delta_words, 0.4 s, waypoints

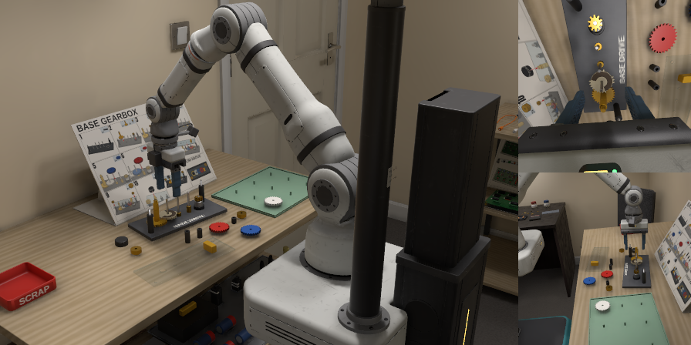R -247 642 1478, 1 100 0, 69 -1 -72, 63. Base. Camera 1511, 0 37 93, 100 0 0

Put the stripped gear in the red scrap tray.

R left 7 down 77 away 1 tipaway 0 B500500500
